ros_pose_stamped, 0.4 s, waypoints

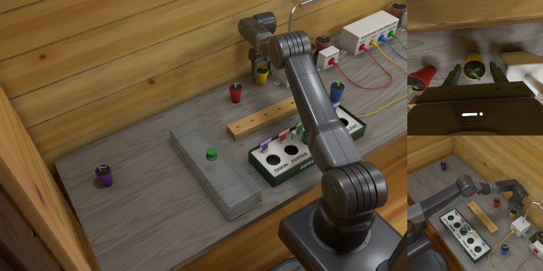R 772 -262 64, 0 0 -100, 1 -100 0, 68. Base. Camera -254 555 1077, 61 -31 -73, -51 -86 -6
pose: {position: {x: 0.7716, y: -0.2623, z: 0.0643}, orientation: {x: 1.000, y: 0.007, z: -0.002, w: 0.000}}
gripper: {position: 0.0677}
base: {forward: 0.0000, left: 0.0000, turn_left: 0.000}

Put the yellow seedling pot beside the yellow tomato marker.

pose: {position: {x: 0.7711, y: -0.2618, z: 0.0642}, orientation: {x: 1.000, y: 0.007, z: 0.001, w: 0.003}}
gripper: {position: 0.0497}
base: {forward: -0.0001, left: -0.0001, turn_left: 0.000}
